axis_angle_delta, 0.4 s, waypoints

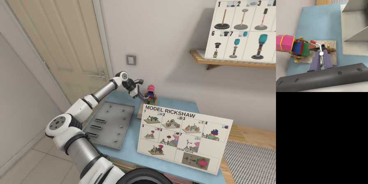R 759 54 174, 10 -61 -78, -99 -16 0, 12. Base. Head 9 38. Camera 255 13 627, 78 12 -62, 16 -99 0

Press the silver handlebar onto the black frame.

position: 0.1 -3.4 0.6; rotation: 0.00 0.01 -1.00 12.6; gripper: 0.0
base: 0.0 0.0 0.0
